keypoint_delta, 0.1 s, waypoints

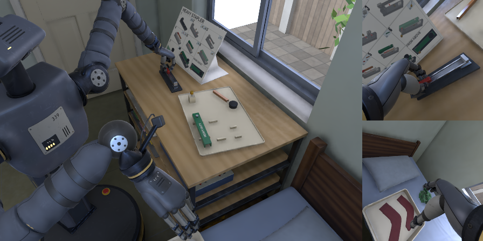R -36 571 305, 0 100 0, 84 0 -54, 96, tips 15 -12 123, 21 106 124, 4 106 125, -13 107 122, -28 104 102. L -100 826 1290, -7 100 -3, -92 -8 -37, 8, tips 15 -36 124, 24 -58 126, 7 -59 126, -10 -43 56, -22 -42 51. Base. Camera 880, -2 69 73, 100 3 0

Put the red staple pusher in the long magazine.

R499500500501499500501499500 L490502499521503506506499500t501488496i499506498m499505497r500500500l501501501 B500500500
